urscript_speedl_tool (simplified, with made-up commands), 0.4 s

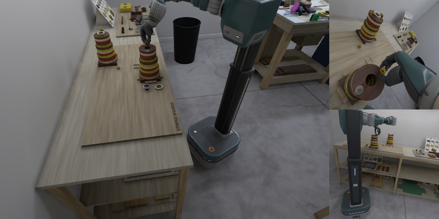R -113 485 1056, -1 100 0, -59 0 81, 17, tips 16 31 124, 24 63 126, 5 62 124, -10 43 56, -22 41 51. Base. Camera 1584, -1 71 70, 100 1 0

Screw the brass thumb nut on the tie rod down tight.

speedl(in_tool([0.000, 0.001, 0.000, 0.00, 0.00, 0.00]), a=5)
rq_move(196)
set_thumb([-0.011, -0.039, 0.008])
set_index([0.004, 0.032, 0.008])
set_middle([0.000, 0.022, 0.005])
set_ring([0.000, 0.000, 0.000])
set_little([0.000, 0.000, 0.000])
set_base([0.000, 0.000, 0.000])
